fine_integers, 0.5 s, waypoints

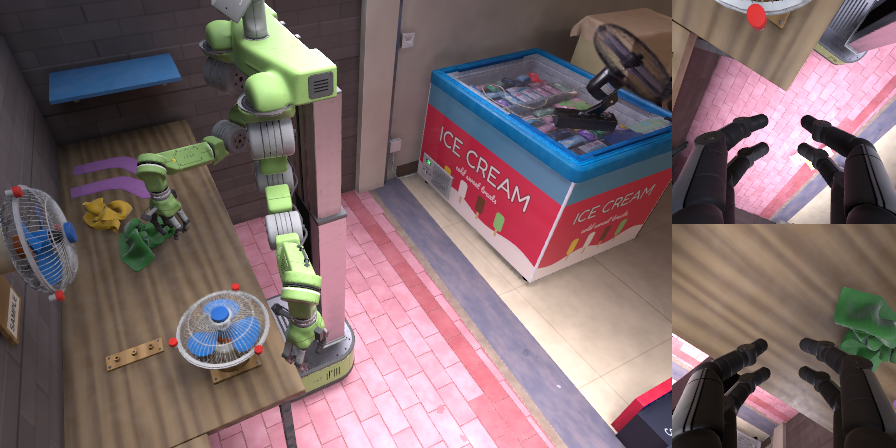R 378 -32 184, 0 0 -100, 65 -76 0, 35, tips 19 -25 146, 18 25 146, -18 25 146, -18 -25 146. L 164 593 214, 0 -1 -100, -86 -51 0, 35, tips 19 26 146, 18 -25 146, -18 -25 146, -18 25 147. Base. Camera 354 1164 1196, -32 -67 -68, -90 43 0
37840,-3238,18352,29423,10929,-51,3477,1896,-2539,14621,1842,2538,14648,-1842,2500,14620,-1842,-2464,14621,16437,59262,21384,27221,-15600,55,3521,1854,2573,14620,1842,-2548,14617,-1842,-2545,14643,-1842,2467,14693,0,0,0

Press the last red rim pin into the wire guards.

done
